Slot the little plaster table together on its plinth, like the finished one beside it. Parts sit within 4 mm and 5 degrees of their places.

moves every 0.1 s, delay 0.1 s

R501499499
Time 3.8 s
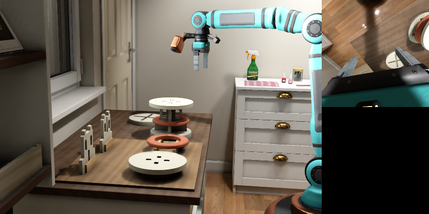C513 R553573777500600500456500410110

R496500493501499502500
R488502484502497505500
R476505471503495510500
R467508459504493513500
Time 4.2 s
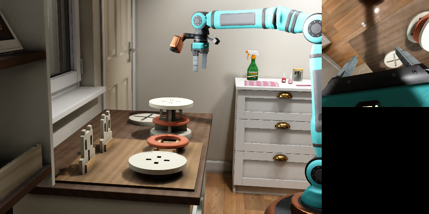C513 R551574774497600501458500409110

R460510451505492516500
R457511446505492516500
R456510445505492517500
R456510445504493516500
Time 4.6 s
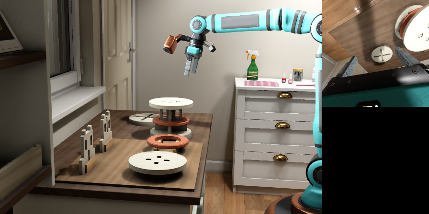C513 R537577758479598506467499406110

R456511445504493515500
R456511445503494514500
R456510445503494513500
R457510445503495512500
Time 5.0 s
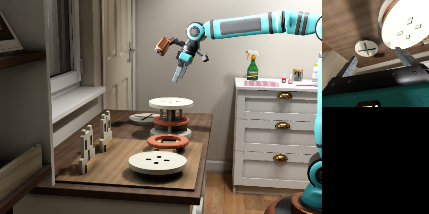C513 R521582739462592509475499403110

R458510445503495510500
R458511445502496509500
R458511445502496509500
R458511445501497508500
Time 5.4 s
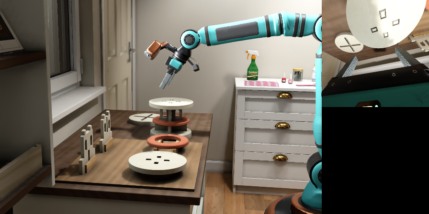C513 R506586720451587510480500402110

R458511444501497507500
R459511445501498506500
R459512445
R459511445500499504500
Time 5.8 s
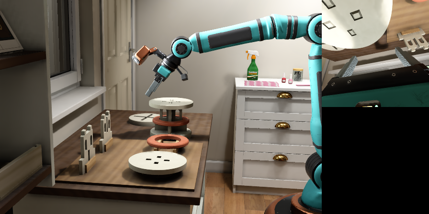C513 R491590701444583510483500401110

R459510445500499503500
R460511446
R460510446500500502500
R460511446500500502500
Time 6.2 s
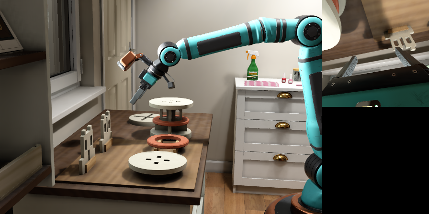C513 R476594682442581510484501401110

R461511447500500503500
R463510450
R469508458
R477506468
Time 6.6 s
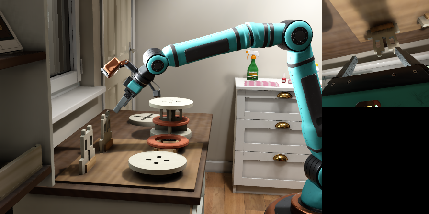C513 R462599663441580510483501401110

R487503480
R494500490500499501500
R499498497
hold
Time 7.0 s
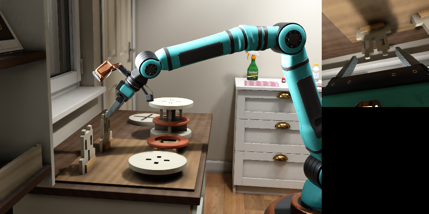C513 R457600656440579510484501401110

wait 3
R502497501
R503497502
hold
R502498501
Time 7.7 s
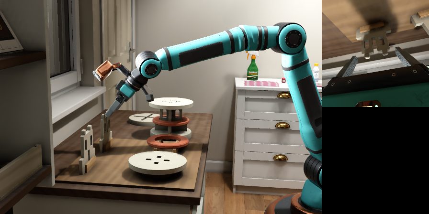C513 R457600656440579510484500401110

R501498500
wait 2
R496505501
R491511502
R486518503
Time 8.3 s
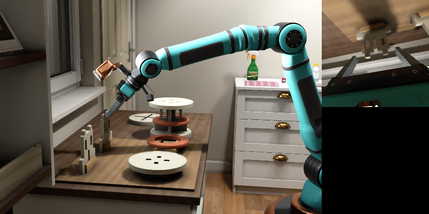C513 R457600656440579510484500401110

R484520503
R484521503
R485521503
R487518503
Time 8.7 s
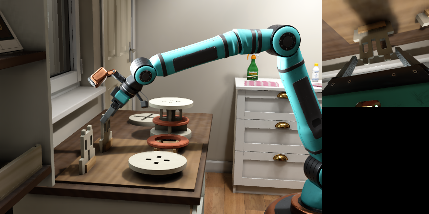C513 R451607657440579510484500401110

R489513503
R494507502
hold
hold
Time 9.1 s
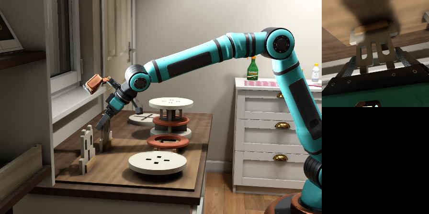C513 R447613658440579510484500401110

R502498501500500501460
R501498501500500501460
R501499500500500500460
R501498500500500500490
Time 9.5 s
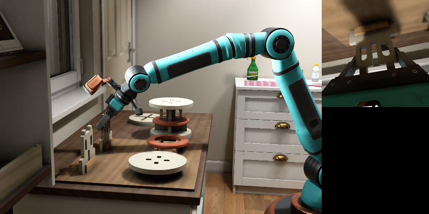C513 R447614658439579510484500401096

R501496500499500500490
R501487500499500500490
R501473501
R502456501
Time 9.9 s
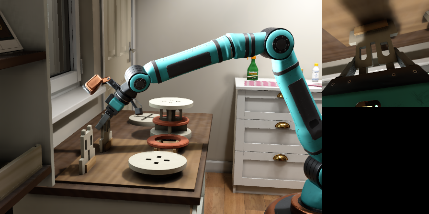C513 R446613658440579510484500401095

R503445504
R507449517500501501500
R512461534501502501500
R517479551500503500500
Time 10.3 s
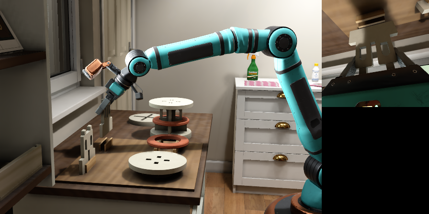C513 R447597660440579510484500401095

R520492559500503500500
R521501563500504500500
R521503564
R522504564501503500500
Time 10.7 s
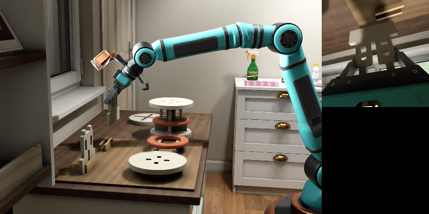C513 R453593679440579512481500402095

R521503564501503500500
R522504563501504500500
R521503563501504500500
R522503564500504500500
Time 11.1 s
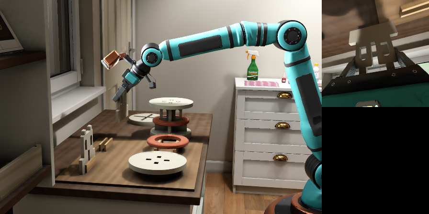C513 R460595701440579514477500403095

R522503564500504500500
R521503564
R522502564501503500500
R522503564501503499500
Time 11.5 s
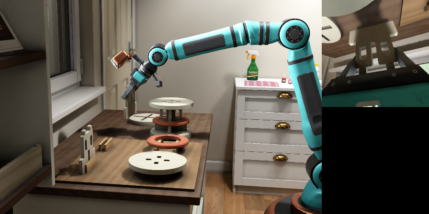C513 R467596723441579517473500404095

R522503564501504499500
R521504563501504500500
R521504563500504500500
R521503563500503500500
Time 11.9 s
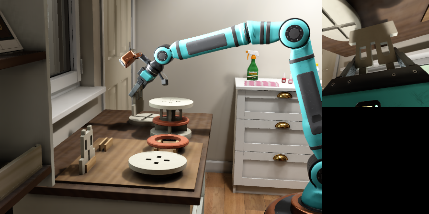C513 R475598746442579520469501405095

R521504562500503500500
R518509554501503500500
R515515543501503500500
R509519526
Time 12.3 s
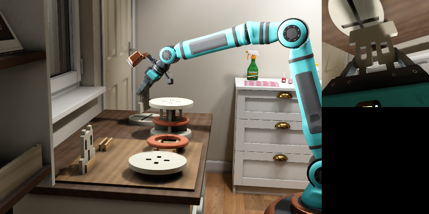C513 R482600767442579521466501406095

R505520513
R502513503
R502506500
hold
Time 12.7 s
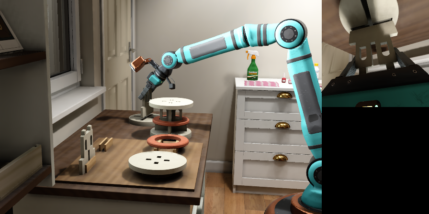C513 R484607774443579523464501407095

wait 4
R500498499
hold
hold
hold
